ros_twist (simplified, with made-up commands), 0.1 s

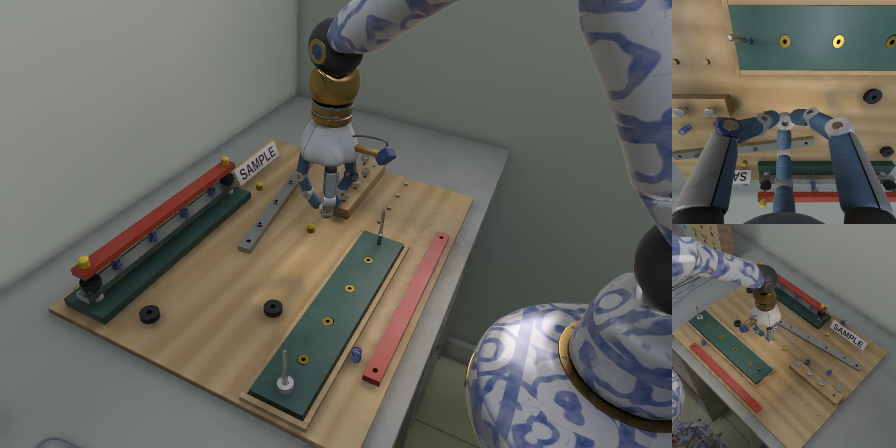R 520 -97 114, 1 0 -100, 49 87 0, 16, tips 0 -15 147, 15 8 147, -13 8 146. Base. Camera 246 485 564, 32 -73 -61, -89 -44 6

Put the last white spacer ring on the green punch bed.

twist: {linear: {x: -0.168, y: -0.097, z: 0.041}, angular: {x: 0.00, y: 0.00, z: 0.00}}
gripper: {position: 0.001}
thumb: {thumb_x: 0.000, thumb_y: 0.000, thumb_z: 0.000}
index: {index_x: 0.000, index_y: 0.000, index_z: 0.000}
middle: {middle_x: 0.000, middle_y: 0.000, middle_z: 0.000}
cmd_vel: {linear: {x: 0.000, y: 0.000}, angular: {z: 0.00}}
